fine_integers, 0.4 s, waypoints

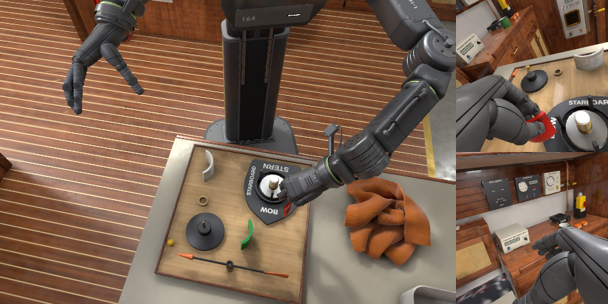R 484 -347 411, 74 22 -63, 35 -93 10, 81, tips 13 -10 103, 18 89 104, 3 90 105, -11 90 102, -24 88 86. L 543 -28 123, -23 -10 -97, -30 95 -3, 1, tips 13 -32 104, 19 -46 106, 4 -45 105, -8 -36 48, -18 -35 43. Base. Camera 878 -192 842, -53 5 -85, 11 99 -1
48353,-34675,41149,-27225,-5667,-13117,8060,1252,-1036,10329,1775,8898,10427,330,8962,10528,-1055,8989,10218,-2365,8784,8576,54289,-2782,12284,4321,-28639,969,60,1295,-3204,10400,1939,-4556,10602,403,-4493,10526,-812,-3565,4753,-1823,-3477,4293,0,0,0

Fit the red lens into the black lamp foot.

48402,-34634,41147,-27228,-5675,-13135,8060,1252,-1034,10329,1776,8898,10428,330,8961,10528,-1056,8989,10218,-2366,8784,8576,52370,-1637,12572,-935,-28859,431,0,1476,-4693,9741,1838,-3755,10202,490,-3753,10107,-822,-3490,4822,-1798,-3480,4290,25,-51,2
